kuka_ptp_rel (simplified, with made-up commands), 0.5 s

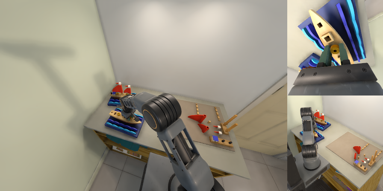R joints -52 42 91 0 47 164, 371 402 912, 0 0 -100, -93 38 0, 24. Torso joints 526. Base. Camera 18 189 1555, 67 19 -71, 27 -96 0

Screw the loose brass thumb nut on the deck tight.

PTP_REL {A1 -0.05, A2 0.12, A3 -0.18, A4 -0.13, A5 0.15, A6 0.42}
GRIP(39.4)
